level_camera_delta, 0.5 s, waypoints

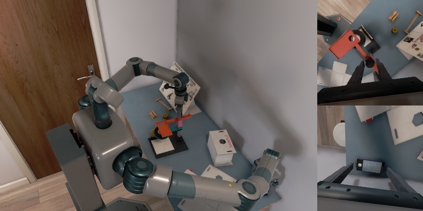R 563 1275 765, 9 99 4, -37 0 93, 128. L 111 1059 1115, 2 100 1, 22 -1 98, 43. Base. Camera 1317, -1 66 75, 100 2 0

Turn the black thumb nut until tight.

R500500500 L499500499498359498500 B500500500
